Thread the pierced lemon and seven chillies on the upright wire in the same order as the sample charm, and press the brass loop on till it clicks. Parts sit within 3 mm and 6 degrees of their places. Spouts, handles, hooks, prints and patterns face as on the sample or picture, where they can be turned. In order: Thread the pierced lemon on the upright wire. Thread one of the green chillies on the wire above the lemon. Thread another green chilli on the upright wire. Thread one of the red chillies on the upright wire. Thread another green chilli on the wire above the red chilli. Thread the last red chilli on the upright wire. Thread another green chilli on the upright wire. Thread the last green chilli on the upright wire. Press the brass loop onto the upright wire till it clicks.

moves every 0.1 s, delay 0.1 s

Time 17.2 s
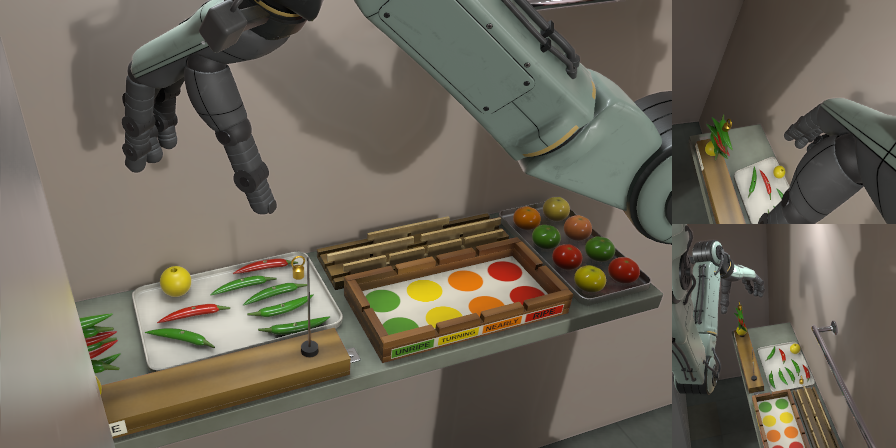C535 R471575380500600500416500554115t519487648i527625649m505626650r484626645e569567371

hold
Rm500498500
Ri497500500m500477498r500488501
Ri495500500m501448482r500451492
Ri493500499m502435455r502429465
Rm502452449r503439437
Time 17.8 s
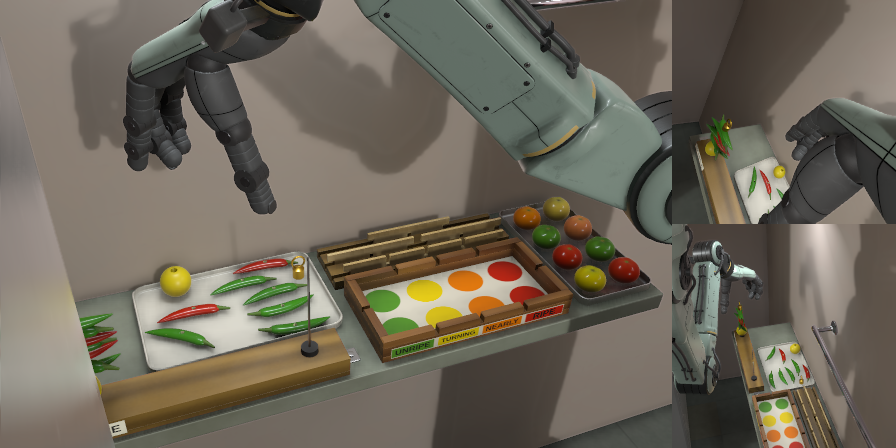C535 R471575380500600500416500554093t519487648i523624649m506574632r483578637e569567371

Rm502478463r503470444
Rm501495485r501494468
Rm501498492
Rm500500494
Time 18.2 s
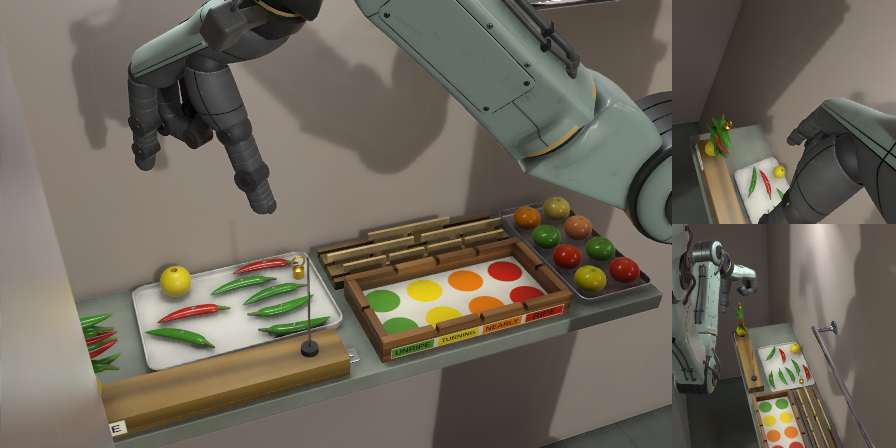C535 R471575380500600500416500554081t520487647i520621650m508553594r486548581e569567371

R500502500
R500509500e500509500
R500517500e500518500
R500523500e501522500
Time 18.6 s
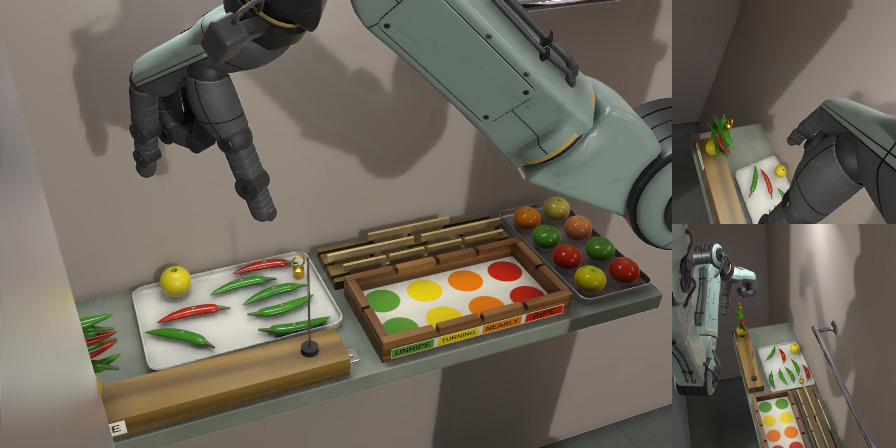C535 R471579380500600500416500554081t520487647i520621650m508553590r486548580e569571371

R500526500e503522500
R500524500e502521500
R500519500e500520500
R500518500e499520500
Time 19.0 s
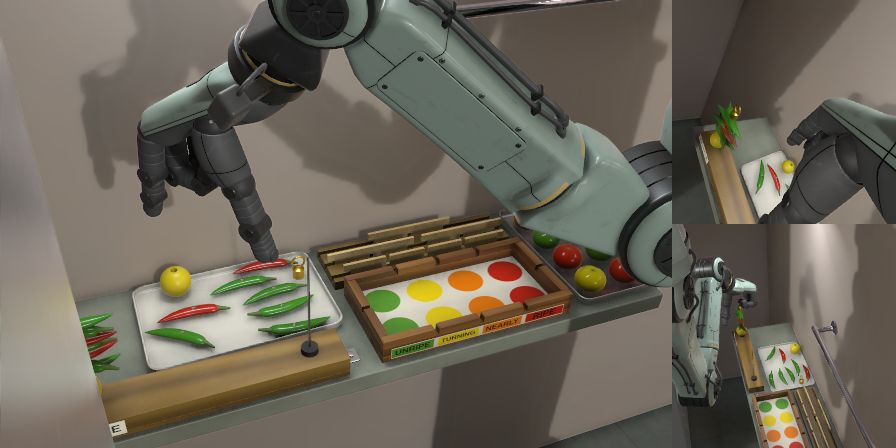C535 R471589380500600500416500554081t520487647i520621650m508553590r486548580e570580371

R500518500e499520500
R500512500e497517500
R500504500
hold
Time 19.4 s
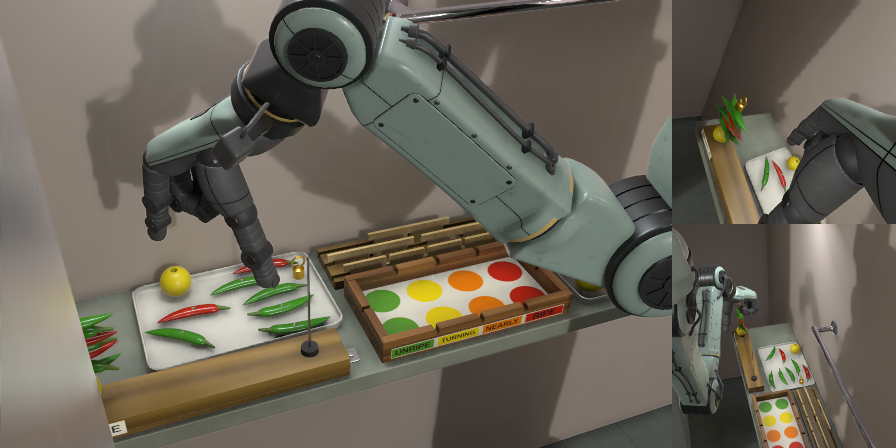C535 R471595380500600500416500554081t520487647i520621650m508553590r486548580e569587371

hold
hold
hold
R499502503499503500500t500502501i500499500
R499504505499506501500t500506501i500495500
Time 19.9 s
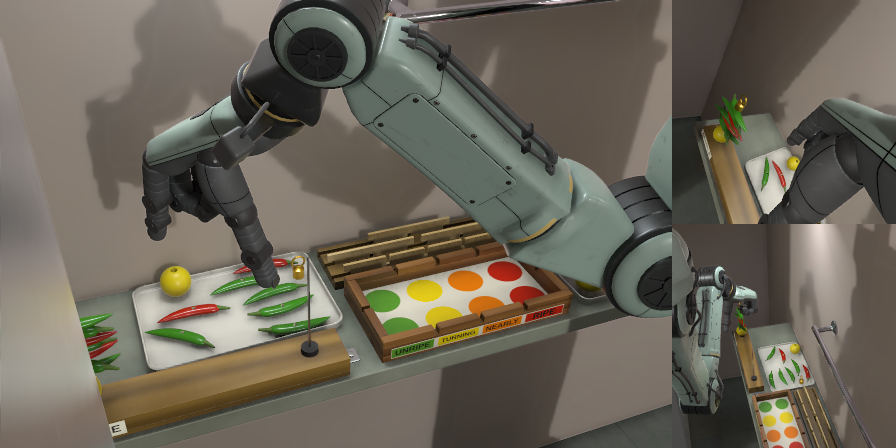C535 R471595380500600500416500554081t520487647i520621650m508553590r486548580e569587371

R497506508498510502500t500509501i500493500
R496509511497514502500t500511501i499494499
R495510513497516503500t500509500
R495510513497517503500t500506499i500495499
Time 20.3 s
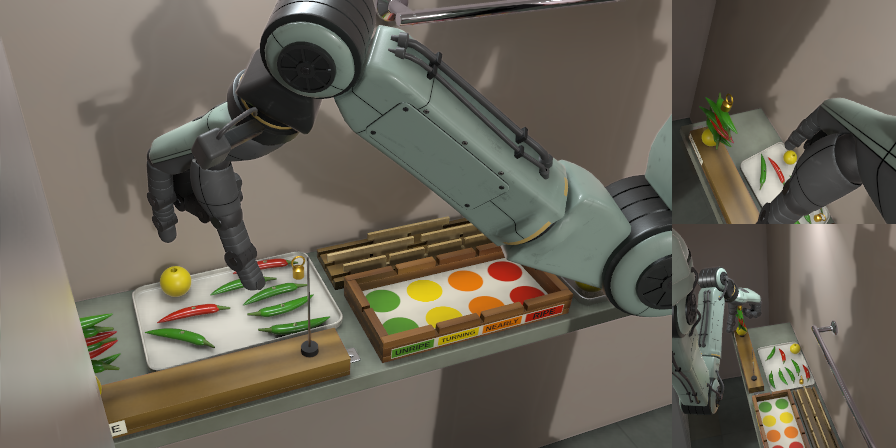C535 R469598384497600496427500568064t520498650i520610651m508553590r486548580e569587371

R496510513497517503500t500505498i500493499
R496511513498518504500t500507500i500491500
R495511513498518504500t500509500i500490500
R495511513498517504500t500511500i500489500
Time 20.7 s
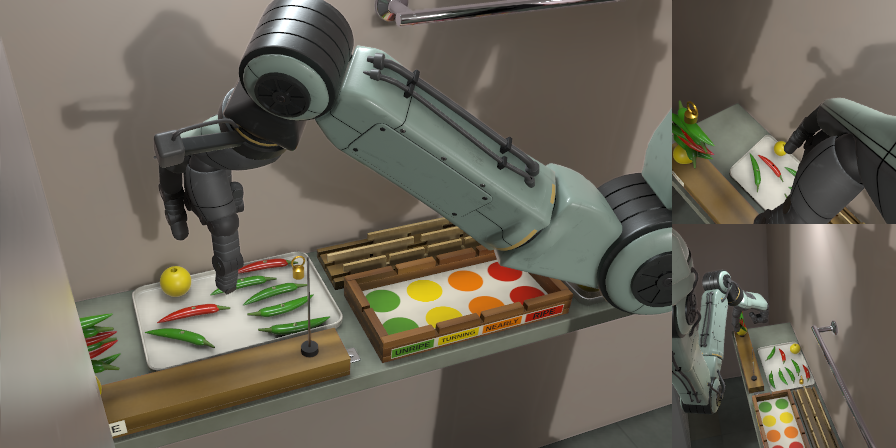C535 R467603390490599493448500585053t520506649i519602650m508553590r486548580e568586371

R495511514499517504500t500511500i500490500
R496511513499518504500t500511500i500495500
R496510512499518505500t500502500i500496500r500500499
R495510513499518505500t501514498i502483497m500500497r500500497
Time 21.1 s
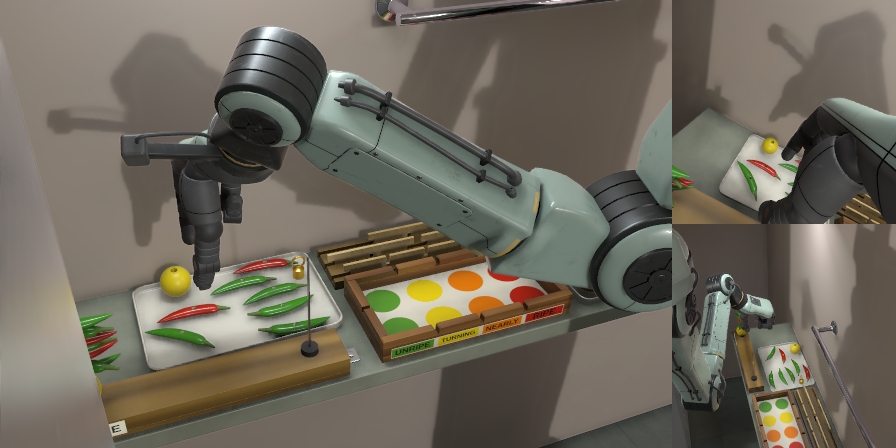C535 R464608396482598495473500596035t520518649i520592650m508553590r486548580e566586372

R495511513500517504500t499500500i500499500m500499500r501500500
R495511512500517504500t500502500m500500501r500500501
R495511512500518505500m500500502
R495510512501518505500
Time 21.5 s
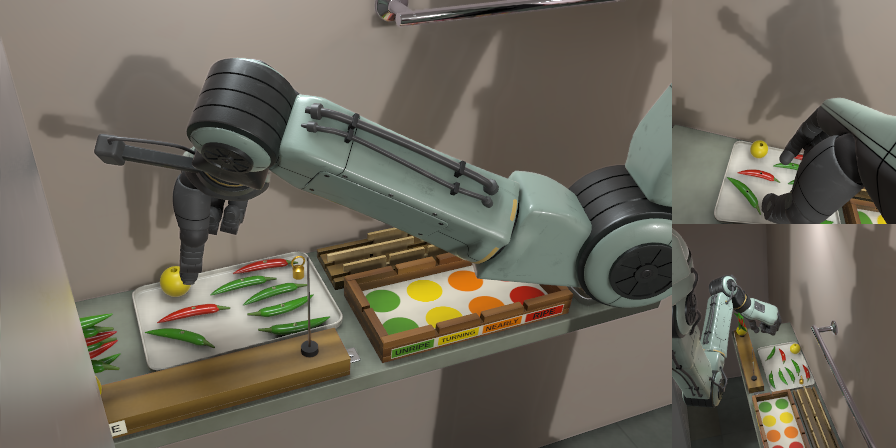C535 R462612402474597500500500600030t519522648i520589650m508552589r487548580e562584372

R495510512501517504500
R495511512501517504500
R495511512501518505500
R495511512502518504500
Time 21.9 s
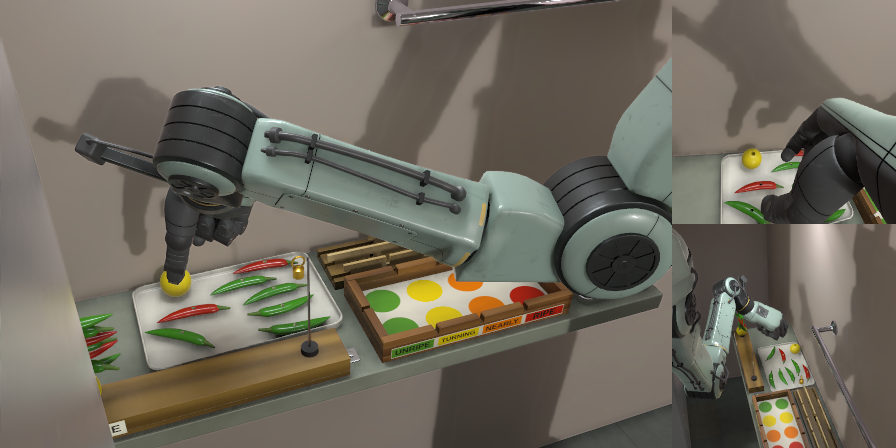C535 R459617408468594509528500596030t520522648i520590650m508552590r486549580e556582372

R494511512502517504500
R495511512502517504500
R495510511502518504500
R494510511502518504500
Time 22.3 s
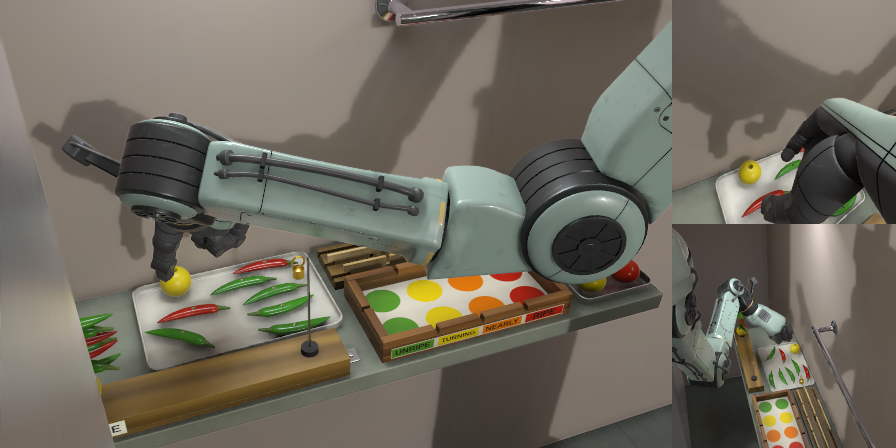C535 R457622414466592521553500585030t520522648i520590650m508552590r486549580e548577373

R494510511503516503500
R495509510503514502500
R496506507502511502500
R498504505501508502500
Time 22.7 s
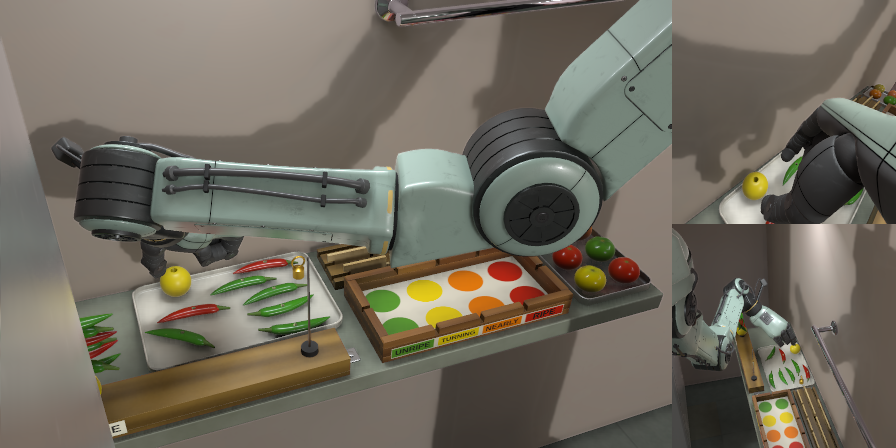C535 R454626419469589533571499570030t520522648i520590650m508552590r486549580e538570374

hold
R500500501
R500500500
hold
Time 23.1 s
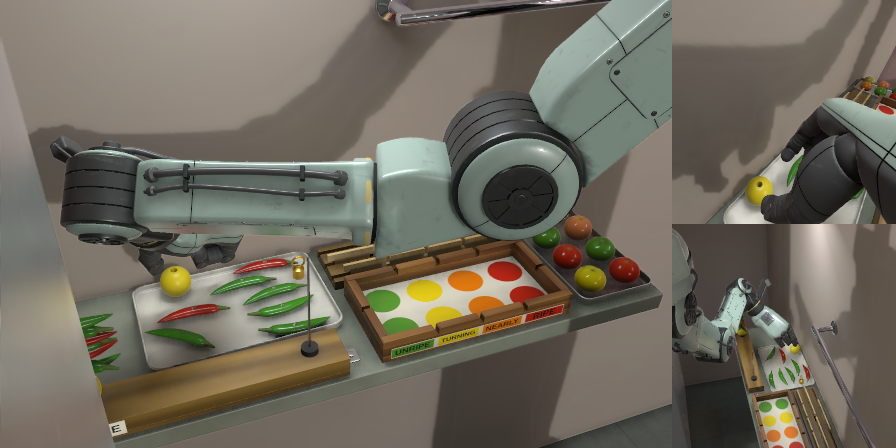C535 R454627420469589535575500566030t520522648i520590650m508552590r486549580e536569374

R500501500
R499505501
R497510503
R494517506
R493522509
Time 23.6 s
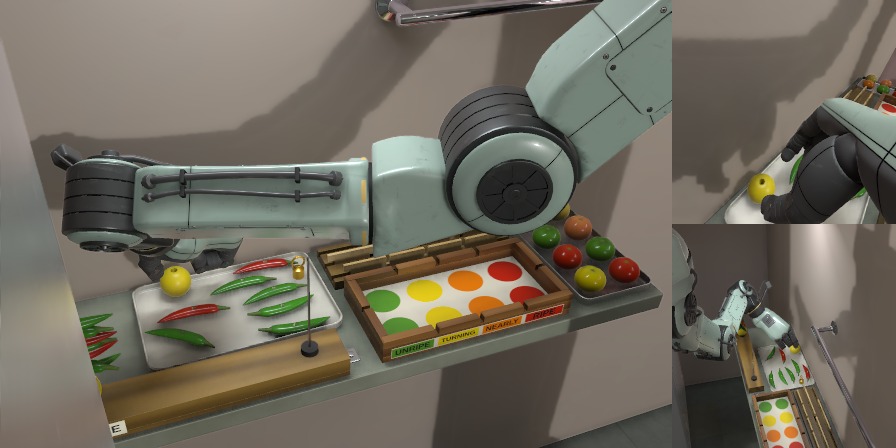C535 R453632422469589535575500566030t520522648i520590650m508552590r486549580e534566375

R493522509
R493518508
R495513505
R498509502
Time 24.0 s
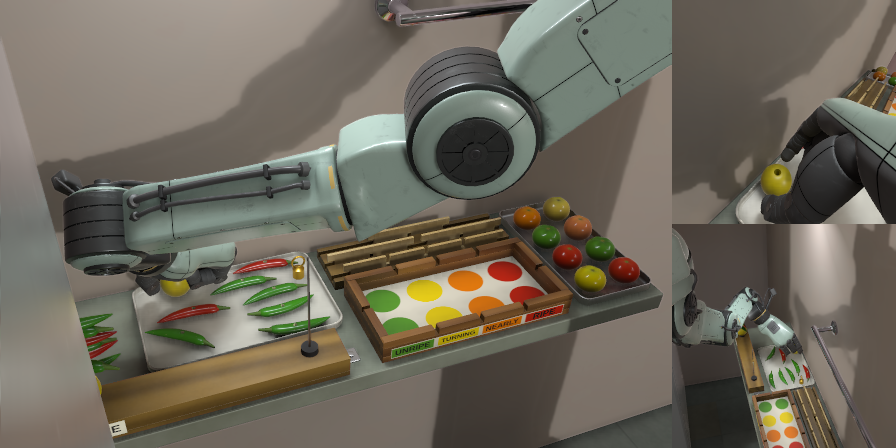C535 R450640425469588535575500566030t520522648i520590650m508552590r486549580e526558377

hold
R500501500
Rt500502500i500498500
Rt500505500i500495500
hold
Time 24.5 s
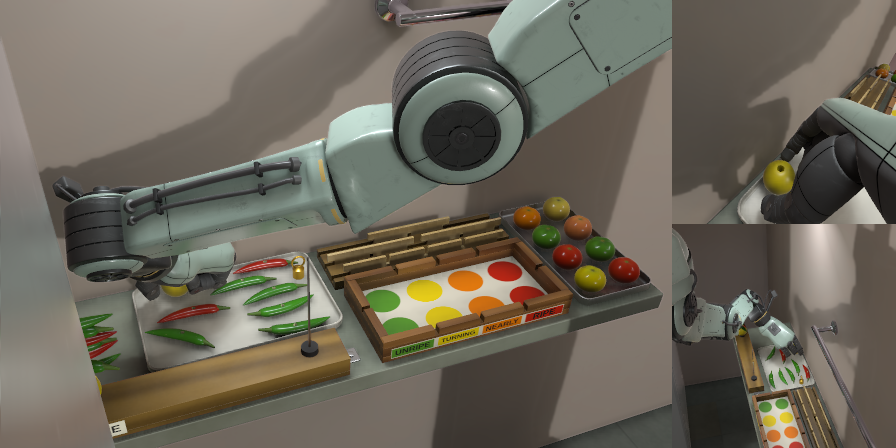C535 R450641425469589535575500566028t520523649i520589650m508552590r486549580e525557377

Rt500504500i500495500
Rt499504500i500495500
Ri500495500
Rt500499500i500499500
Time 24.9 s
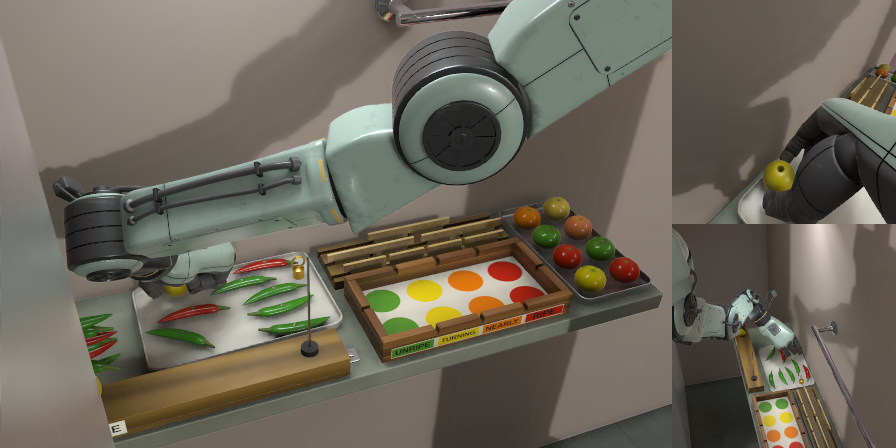C535 R450641425469589535575500566022t519527649i520584650m508552590r486549580e525557377

Rt501507499i501492498m500500499r500500498
Rt502515497i502484496m500499496r500500496
Rt502522495i503479494
Rm500500496r500500496
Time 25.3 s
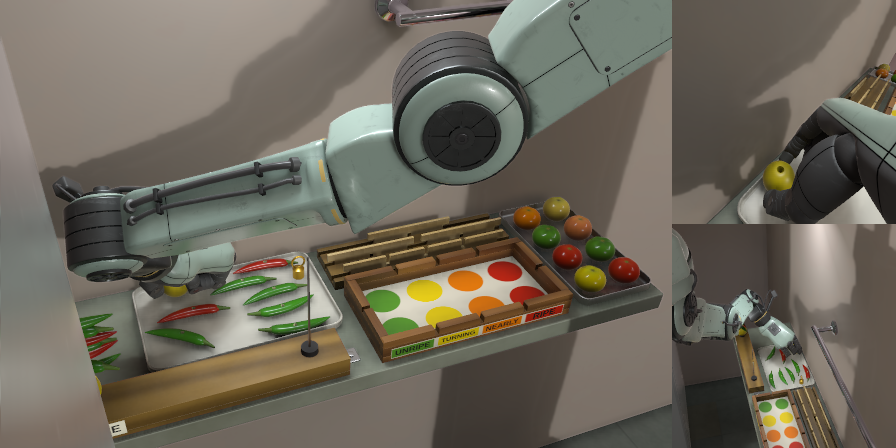C535 R450641425469589535575500566019t520529648i520582650m508552587r486549577e525557377

Rt502522494i503479494m500500496r500500497
Rm500500496r500500497
Rm500500496r500501497
Rm500500496r500501497
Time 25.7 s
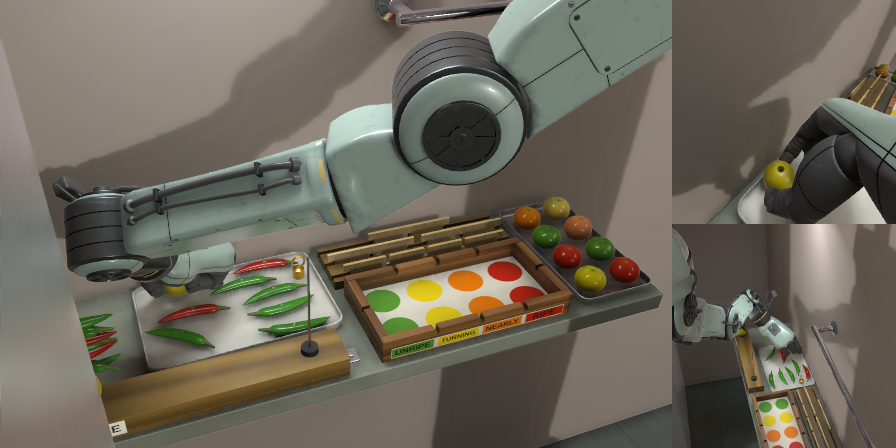C535 R450642425469589535575500566018t520530648i520582650m508552582r486549573e525557377

R500499500
R501493499t502520495m500500496r500501497
R503487497
R506485495500498500500
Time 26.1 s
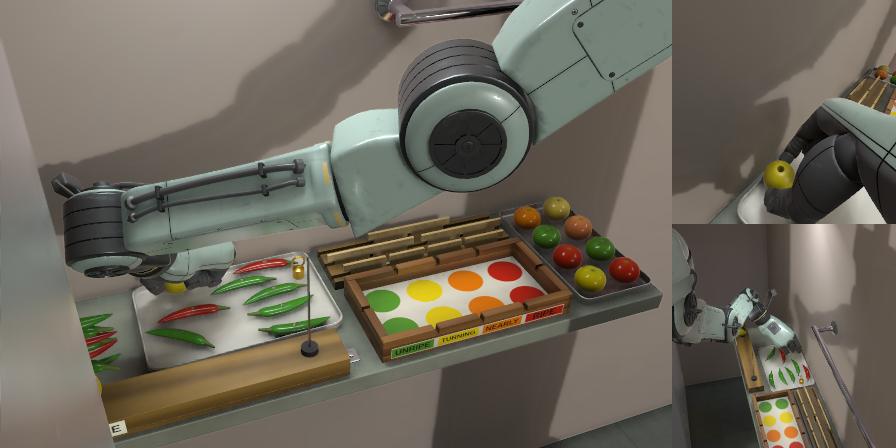C535 R450639425469589534575500566018t520530648i520582650m508552577r486550569e528561376

R508485494500495500500m500502499r500501498
R509486495500494500500
R509486495500494500500
R509486494501493500500
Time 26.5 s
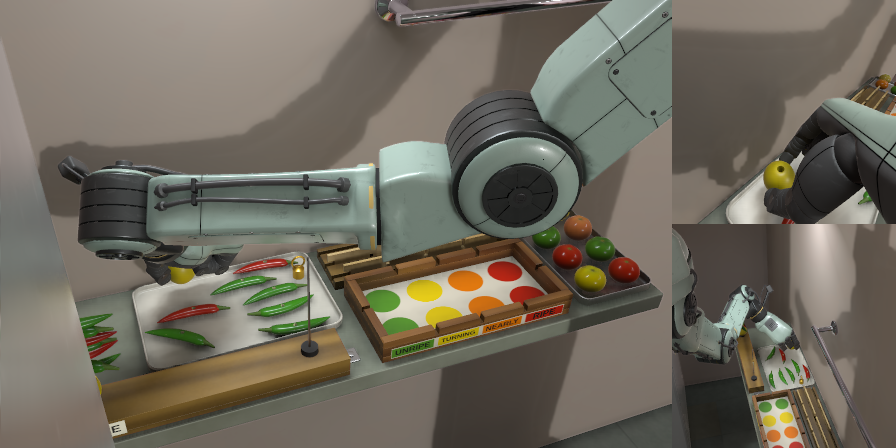C535 R454632422466589531569501573019t520530648i520582650m508554576r486551568e540571375

R511485493501491500500
R514484492500489500500
R516484491500487500500
R517483489500485500500
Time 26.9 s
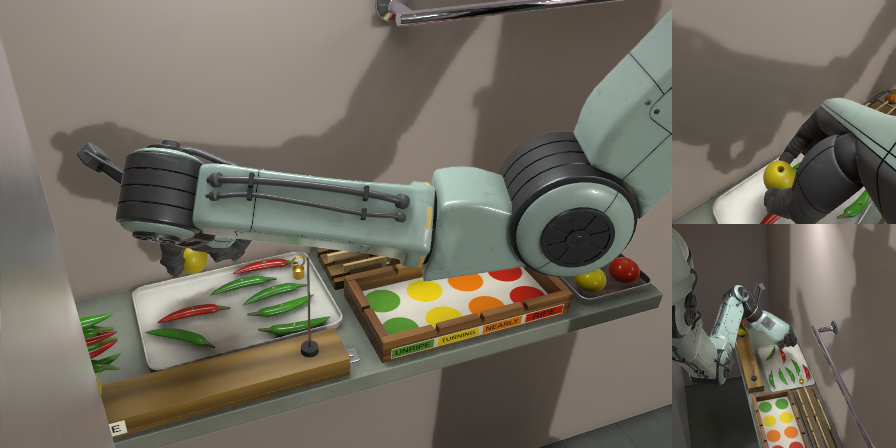C535 R460625418462589525556500583019t519530648i520582650m508554576r486551568e553580373

R518482489500483500500
R519482489501482500500
R520482489501483500500
R519481489500483500500
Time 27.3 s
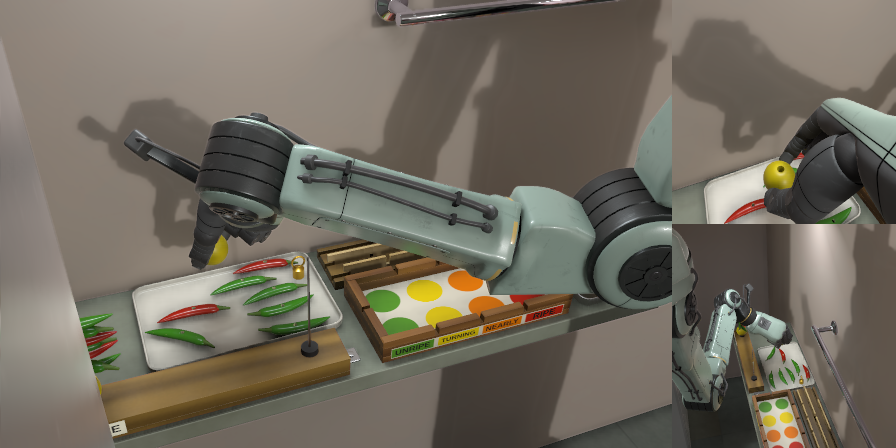C535 R468616412457589515531500595019t519530648i520582650m508554576r486551568e570587372

R519481488500482500500
R519482489500482501500
R519482489500482501500
R518481489500482500500
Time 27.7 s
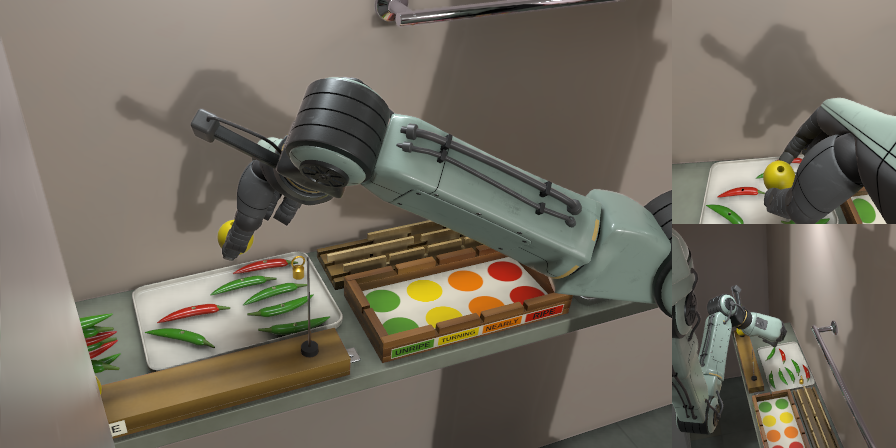C535 R476608406454589502504500600019t519530648i520582650m508554576r486551568e585591372

R519481488500483500500
R520482487500483500500
R522483486500483500500
R526485484500485500500
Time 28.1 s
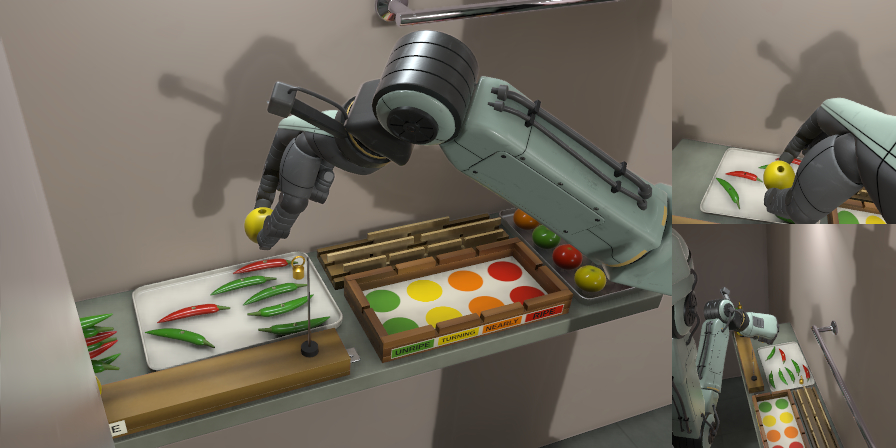C535 R486600400455589490477499597019t519530648i520582650m508554576r486551568e597592372

R526490483499488500500
R520497485499494500500
R512501491
R505501496
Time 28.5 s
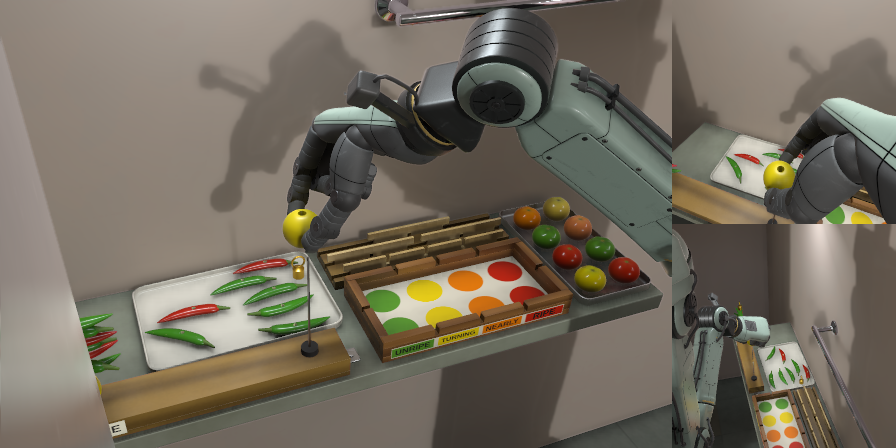C535 R495597394456589485467500594019t519530648i520582650m508554576r486551568e608592372

hold
Rt503521495i503480495m500500499
hold
R500502501
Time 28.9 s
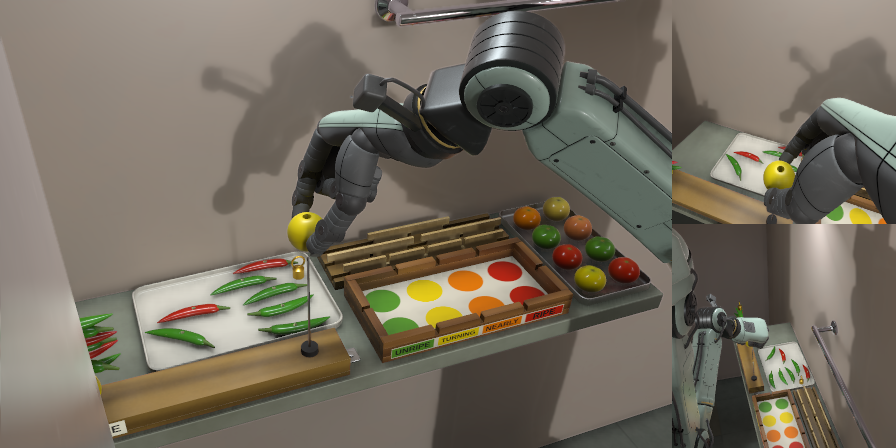C535 R495597393456589485467500594019t520530648i520582650m508554576r486551568e608592372

R500506501
R500509501499500501500
R500511501
R501512501
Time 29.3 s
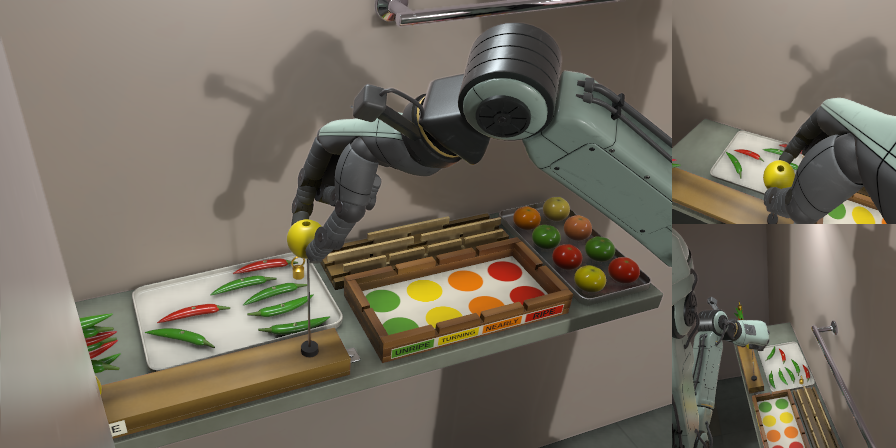C535 R495601394456588484467501594019t520530648i520582650m508554575r486551568e610592372

R501513500
R500513500
R500514500
R500516500
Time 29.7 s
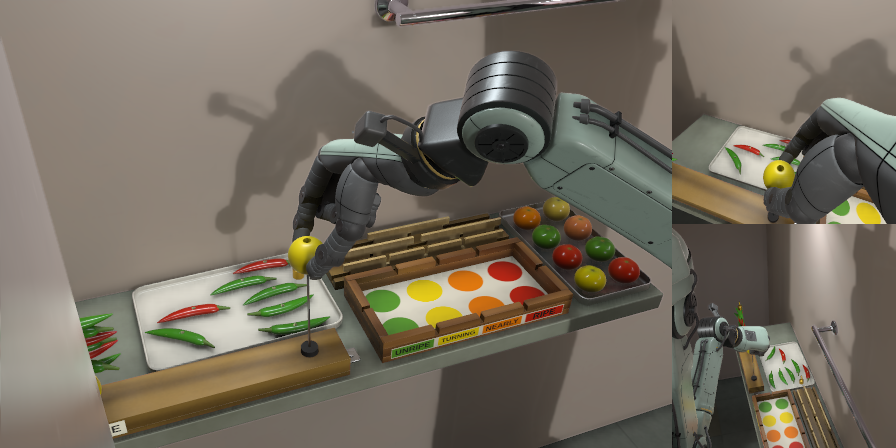C535 R495607394456588484467501594019t520530648i520582650m508554575r486551568e613592371

R500519500
R500523500
R500525500
R500527500
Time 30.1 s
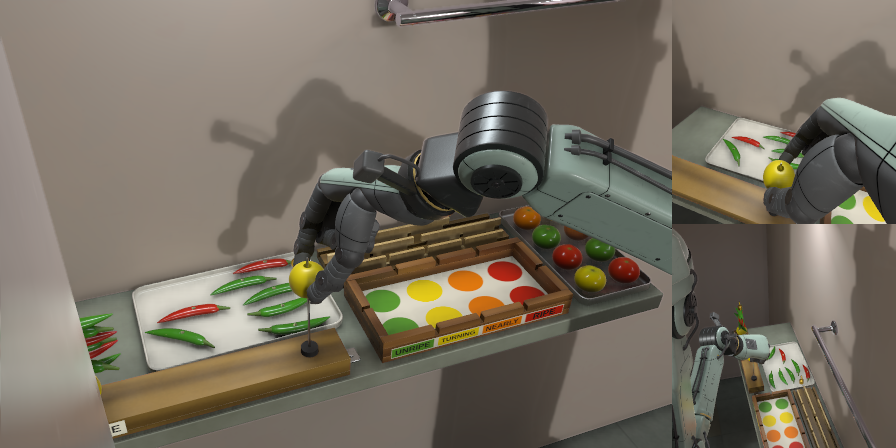C535 R495616394456588484467501594019t520530648i520582650m508554575r486551568e617591371

R500528500
R500527500
R500526500
R500524500
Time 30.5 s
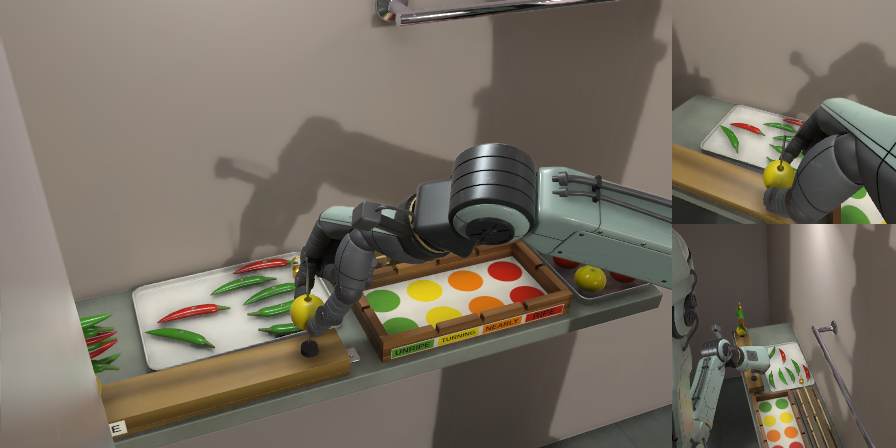C535 R495628394456588484467501594019t520530648i520582650m508554575r486551568e619591371

R500518500
R500513500
R500510500
R500507500
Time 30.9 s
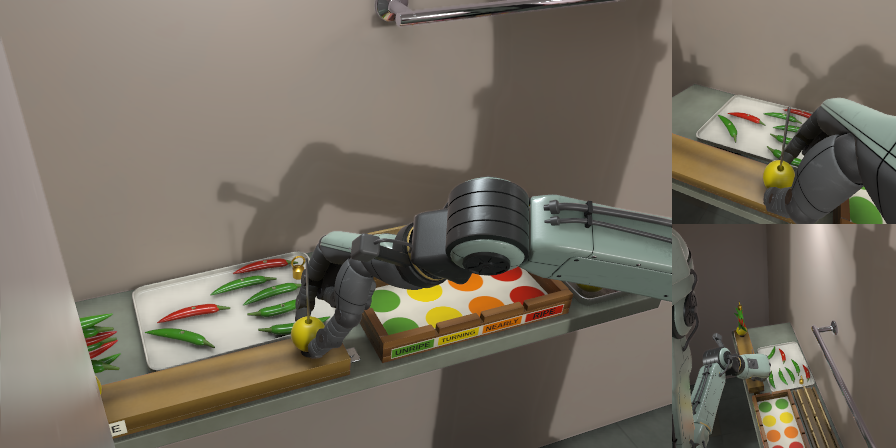C535 R495634394455588484467500594019t521530648i520582650m508554575r486551568e620591371

R500506499
hold
hold
R500503500t501517496i503482496
R500500500t500507499i501492499
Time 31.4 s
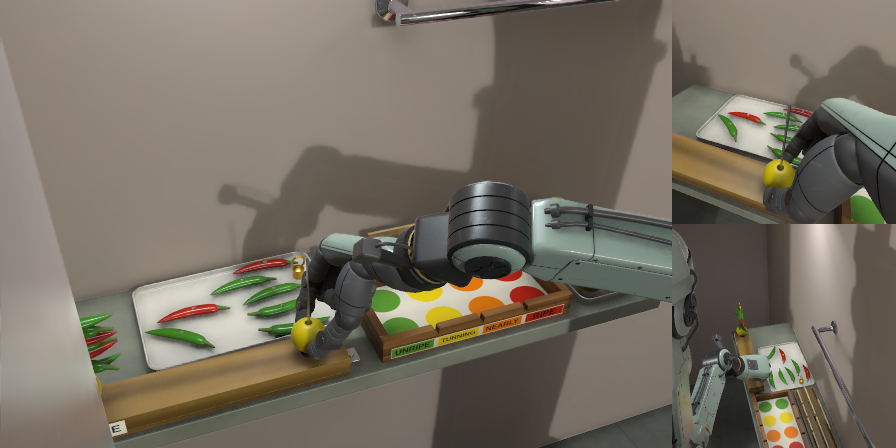C535 R495634394455588484467500594019t521530648i520582650m508554575r486551568e620591371

Rt500499500i499500500
Ri499500500
Ri500501500
Rt500500499
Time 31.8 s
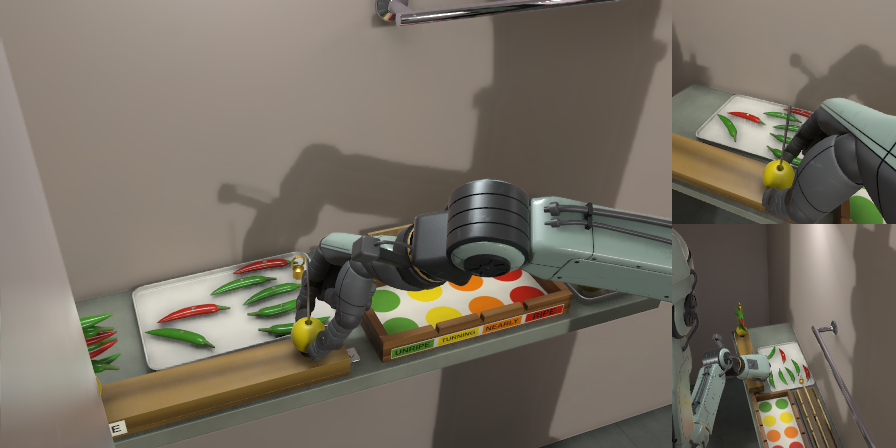C535 R495634394456588484467501594022t521528649i520584650m508554575r486551568e620591371

Rt500498500i500502500
R500499500t500494500i500505499m500499503r500499502
R503494501t499493500i500506499m500499507r500499506
R505492502t499496500i500504499r500497508
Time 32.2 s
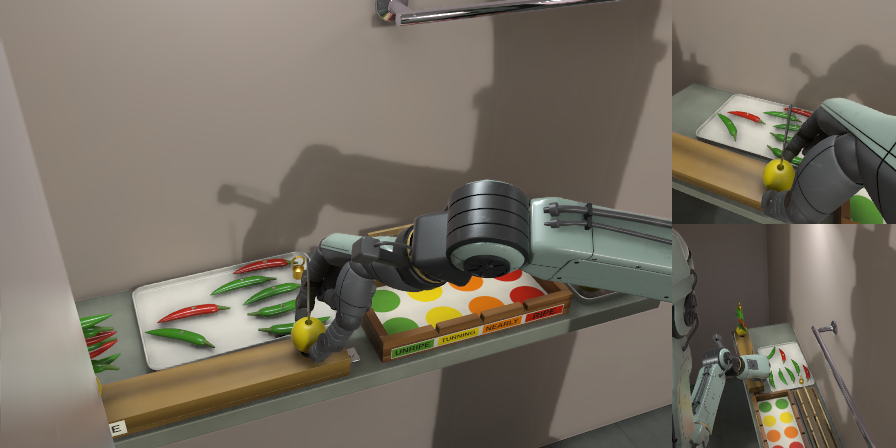C535 R496633394456588484467501594028t521523648i520589650m508553578r486550570e620590371

Rt499499500i500501500m500500507r500498508
Rm500500507r500499506
Rm500500507r500500504
hold
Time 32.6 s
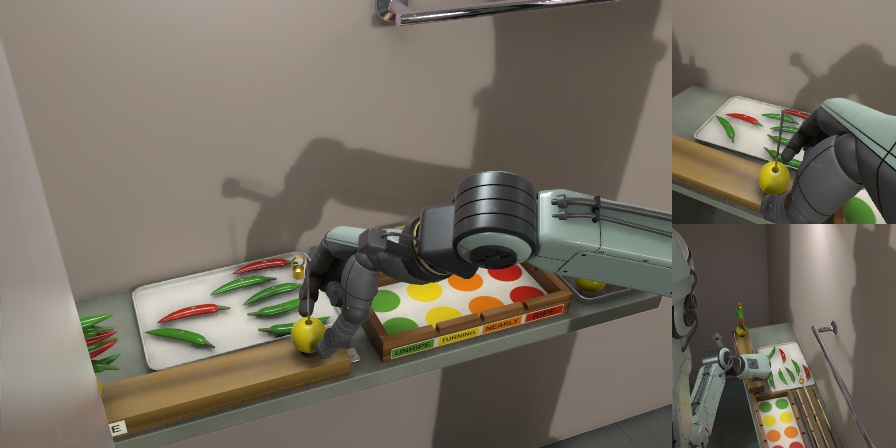C535 R496632394456588484467501594030t520522648i520590650m508552587r486548578e621590371

R500499500t499499500i500501500
R501497500500500498500
R503494501501500495500
R505488502503500492500
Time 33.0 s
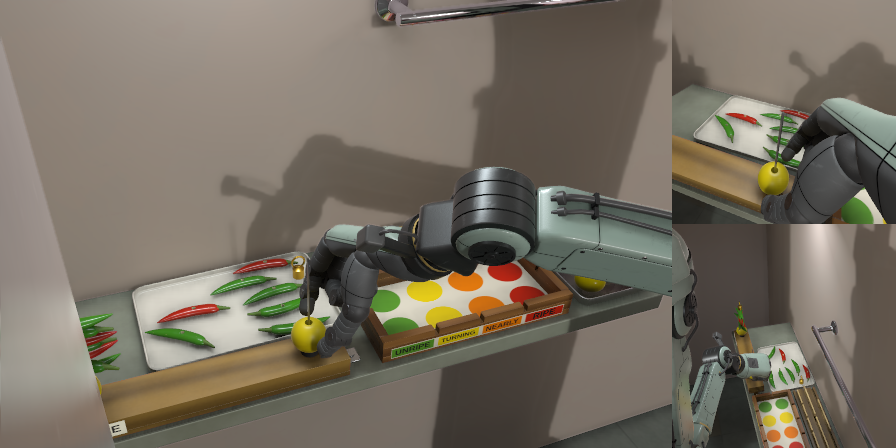C535 R497631395459590484467501594031t519522648i520591650m508553589r486548579e620591371

R505483505505499489500t500501500i500499500
R501484514505498489500t500505500i500496500
R497490525504498490500t500508500i500492500
R489500534501497496500t500511500i501490500
